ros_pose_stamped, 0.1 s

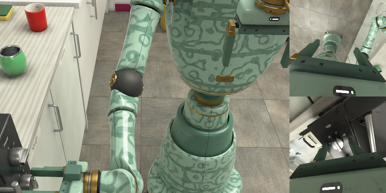R 577 -522 57, 1 -100 2, 97 1 26, 66. L 456 -46 326, 0 0 -100, 0 -100 0, 110. Camera 1005 -278 722, -74 1 -67, 0 100 2
right_pose: {position: {x: 0.5772, y: -0.5219, z: 0.0574}, orientation: {x: 0.552, y: 0.427, z: -0.434, w: 0.569}}
right_gripper: {position: 0.0657}
left_pose: {position: {x: 0.4561, y: -0.0461, z: 0.3257}, orientation: {x: -1.000, y: -0.001, z: 0.000, w: 0.000}}
left_gripper: {position: 0.1100}

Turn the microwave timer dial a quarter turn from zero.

right_pose: {position: {x: 0.5767, y: -0.5231, z: 0.0577}, orientation: {x: 0.553, y: 0.428, z: -0.434, w: 0.568}}
right_gripper: {position: 0.0257}
left_pose: {position: {x: 0.4561, y: -0.0463, z: 0.3257}, orientation: {x: -1.000, y: -0.001, z: 0.000, w: 0.000}}
